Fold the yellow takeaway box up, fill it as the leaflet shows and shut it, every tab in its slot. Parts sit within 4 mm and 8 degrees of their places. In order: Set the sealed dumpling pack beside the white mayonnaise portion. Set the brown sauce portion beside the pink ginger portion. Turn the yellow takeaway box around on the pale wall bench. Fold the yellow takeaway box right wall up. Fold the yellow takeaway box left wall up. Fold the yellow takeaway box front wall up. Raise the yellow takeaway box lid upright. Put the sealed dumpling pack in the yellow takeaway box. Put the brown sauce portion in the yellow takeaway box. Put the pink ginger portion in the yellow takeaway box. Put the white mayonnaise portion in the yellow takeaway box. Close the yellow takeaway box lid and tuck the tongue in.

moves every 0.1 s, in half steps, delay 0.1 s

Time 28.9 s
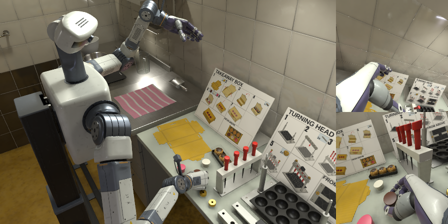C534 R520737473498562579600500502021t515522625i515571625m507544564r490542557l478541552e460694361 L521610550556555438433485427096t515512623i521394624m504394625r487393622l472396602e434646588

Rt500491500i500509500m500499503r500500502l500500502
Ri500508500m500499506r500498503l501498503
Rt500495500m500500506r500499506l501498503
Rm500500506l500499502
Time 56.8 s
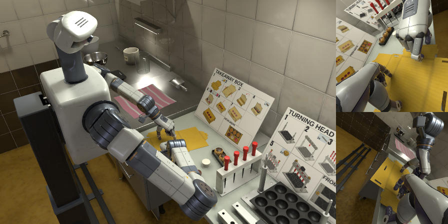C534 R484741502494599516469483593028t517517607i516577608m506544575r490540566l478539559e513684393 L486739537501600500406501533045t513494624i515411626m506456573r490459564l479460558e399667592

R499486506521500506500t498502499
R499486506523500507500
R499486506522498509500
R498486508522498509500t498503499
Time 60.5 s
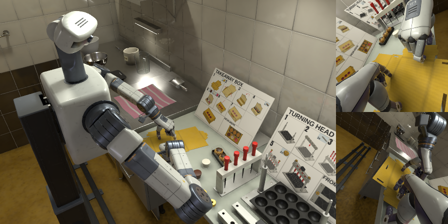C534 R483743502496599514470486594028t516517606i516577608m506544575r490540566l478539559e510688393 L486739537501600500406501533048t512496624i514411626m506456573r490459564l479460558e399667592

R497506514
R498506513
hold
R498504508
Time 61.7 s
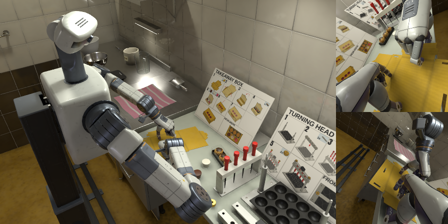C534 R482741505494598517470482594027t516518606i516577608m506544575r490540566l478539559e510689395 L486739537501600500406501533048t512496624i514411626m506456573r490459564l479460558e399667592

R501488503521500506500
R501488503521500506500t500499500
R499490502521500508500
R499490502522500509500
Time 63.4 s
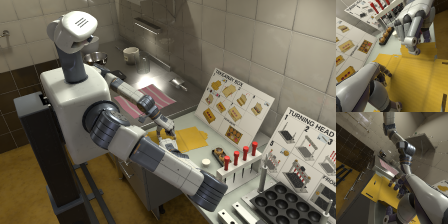C534 R482733506483584552475445580028t516517607i516577608m506544575r490540566l478539559e521672392 L486739537501600500406501533048t512497624i514411626m506456573r490459564l479460558e399667592

R493480523
R488484537
R487492543498500499500
R487502543492500498500
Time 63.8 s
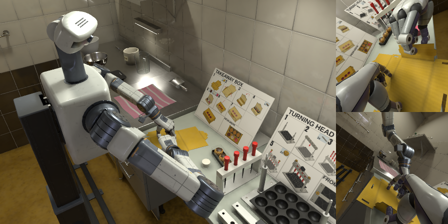C534 R480730509483584552474445580028t516517607i516577608m506544575r490540566l478539559e517678391 L486739537501600500406501533048t512497624i514411626m506456573r490459564l479460558e399667592

R487510543485500495500
R487518543477500493500
R488524541470500489500
R490530538465500489500
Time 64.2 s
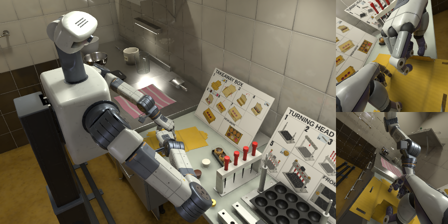C534 R477732518486590542472456585028t516517607i516577608m506544575r490540566l478539559e508692400 L486739537501600500406501533048t512497624i514411626m506456573r490459564l479460558e399667592

R491532536467502490500
R495530529473502491500
R495528520481500493500
R497524510
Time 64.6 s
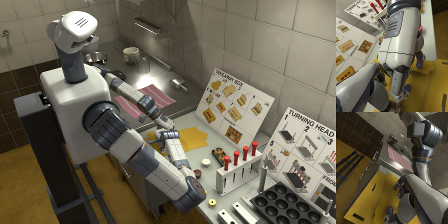C534 R476739524492597523471476593028t516517606i516577608m506544575r490540566l478539559e506696412 L486739537501600500406501534048t512497624i514411626m506456573r490459564l479460558e399667592

R499516506496500498500t501500500
R500510504
hold
hold
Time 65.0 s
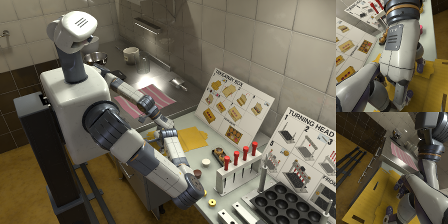C534 R476741525493598520470479593028t516517606i516577608m506544575r490540566l478539559e506697413 L486739537501600500406501533048t512497624i514411626m506456573r490459564l479460558e399667592

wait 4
Rt500501500
hold
hold
hold
R501500498504500502500
R505482491512500504500
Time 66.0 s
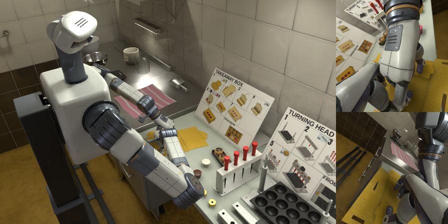C534 R475741525494598520470479593027t516518606i516577608m506544575r490540566l478539559e506697413 L486739537501600500406501533048t512497624i514411626m506456573r490459564l479460558e399667592

R508464479521500508500
R512458468530500511500t500499500
R511464461535498511500
R513470457537498512500
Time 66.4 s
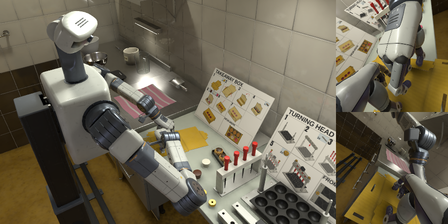C534 R477734520488592536472462588028t516518606i516577608m506544575r490540566l478539559e507693402 L486739537501600500406501533048t512497624i514411626m506456573r490459564l479460558e399667592

R514476458535500511500
R517486462524502510500
R514490469 L496510498
R509482482504500502500 L496502498
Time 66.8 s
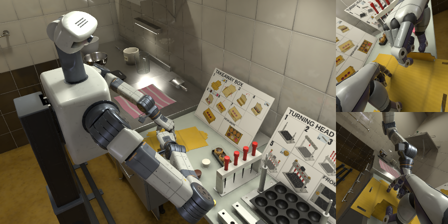C534 R479730513483584551475446580028t516517606i516577608m506544575r490540566l478539559e512684392 L486739537501600500406501533048t512497624i514411626m506456573r490459564l479460558e399667592

R503468495 L496494498
R500454500 L498482499
R498448499 L500474500l500501501
R498464499 L500482500t500501500i500499500m500500502r500500502
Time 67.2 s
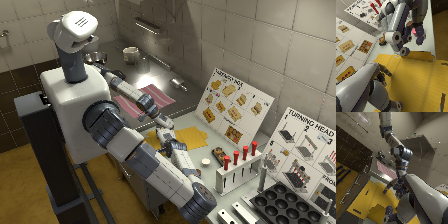C534 R480722512483584552474446580028t516517606i516577608m506544575r490540566l478539559e512683389 L485737537500600500406500533049t514497624i515410626m506456573r490459564l479460558e398666593

R500486500 L500492500
Lm500500501r500501501l500500501
hold
Rt500499501i500501500 Lt501500500
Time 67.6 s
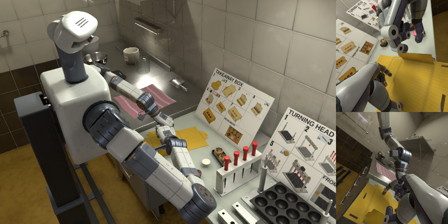C534 R480720512483584552474446580028t516517606i516577608m506544575r490540566l478539559e512683389 L485736537500600500406500533050t514498624i515409626m506456574r490460566l478461559e398666593

R498502504496508500500t499493509i499510513 L492500507501510498500t501494496i500508490
R498504508487520495500t499489515i499509516 L482498518499524497500t502489488i501511485
R501506512480530495500t500489514i500506512 L471494526497536496500t501488483i501511483e480446521
R507506513478536495500t499493508i500503505 L467490530496540496500t500492486i500502492e480440521
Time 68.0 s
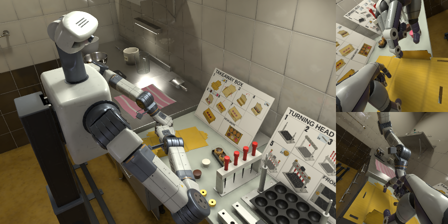C534 R480721513490588547482452586043t516507620i515587623m506544575r490540566l478539559e503692389 L482735539501600499411502546033t517486614i516421611m506456574r490460566l478461560e396661595

R511506514477538497500 L465488534496542494500i500503496e479440519
R511506514474538498500 L467486535496540496500t499499500i500502499e477448515
R510504516476538499500 L467486535496540496500t501492499i502510497m500500497r500499498l501499498e475462510
R510504516475538501500 L465486534496540496500t500497499i500502499m500500499r500499500l501500500e473478504
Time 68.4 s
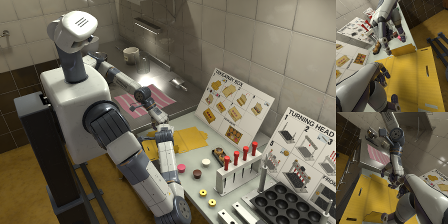C534 R482722515500594533505467594047t515504623i515589624m506544575r490540566l478539559e491704397 L476732546505600496427506568026t516482608i516425607m506456574r490460565l479461559e391651598

R509502518477536502500 L466490532496542496500t500501499i500498500m500500501r500500501
R507502517476536503500 L469490529495542497500
R509504518476536503500 L471496526495542497500
R510506516477534506500 L475502523495540497500
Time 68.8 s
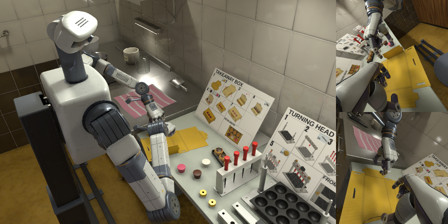C534 R484723518504598517529482594047t515504623i515589624m506544575r490540566l478539559e483710410 L470731551505599492448510585027t516482607i516423607m506456574r490460566l479461560e387650598

R510506516478534509500 L478516520495538497500
R510506516478536509500 L482534518494534499500
R516526522481530506500 L489534512496524498500
R522558527488518505500 L495522506498512499500
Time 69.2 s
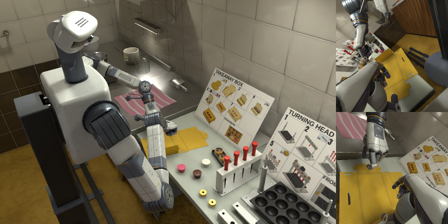C534 R486724520501600504548496587047t515504623i515589624m506544575r490540566l478539559e480712420 L466735555505599487467514593028t516483607i516423607m506456574r490460566l479461560e388653597

R520564523495508502500
R512538513
R503510504
hold
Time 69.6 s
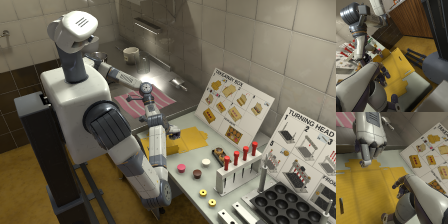C534 R489733524500600500553500585047t515504623i515589624m506544575r490540566l478539559e478712425 L466736555505599487470514594028t516483607i516423607m506456574r490460566l479461560e389655597

hold
R500520500t500498501i500502501 L500518500
R500536500 L501536498
R500542500 L501540498
